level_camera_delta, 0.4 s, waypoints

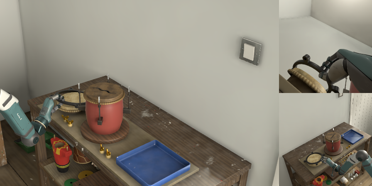R -354 948 1679, 53 18 83, 8 -98 16, 6, tips 16 34 123, 23 56 126, 6 55 125. Base. Camera 1029, 1 47 88, 100 -2 0

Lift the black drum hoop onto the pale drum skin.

R498513497497500502494t503523491i498486494m499488493 B500500500
